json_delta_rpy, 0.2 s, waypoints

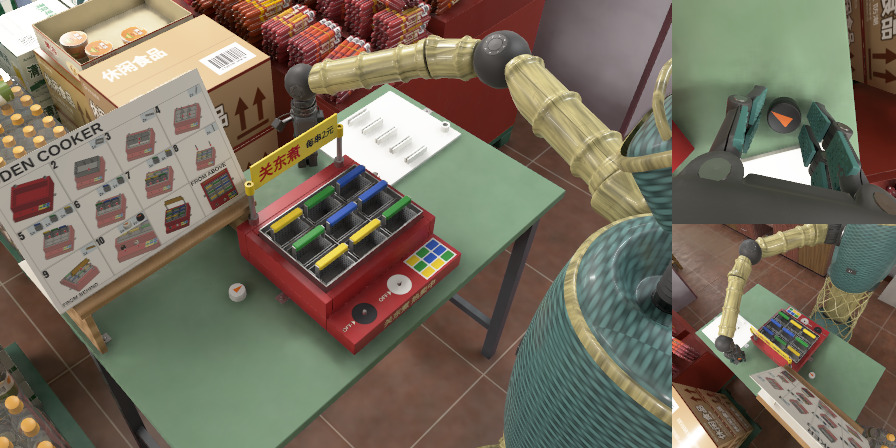R 959 -335 15, 0 0 -100, 74 -68 0, 50. Base. Camera 79 664 1233, 41 -52 -75, -79 -61 0

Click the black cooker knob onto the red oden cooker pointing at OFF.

{"arm": {"position": {"x": -0.3, "y": 0.3, "z": 0.4}, "rotation": {"roll": 0.0, "pitch": -0.1, "yaw": 0.0}, "grip": 0.09}}
